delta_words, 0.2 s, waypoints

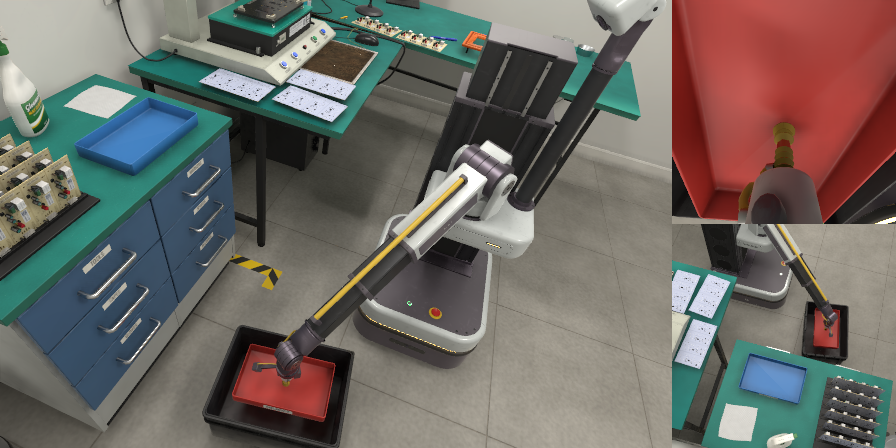R 6 1274 524, 0 100 0, -25 0 97, 0. Camera 1453, 9 71 70, 99 -13 0

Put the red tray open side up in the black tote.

R down 21
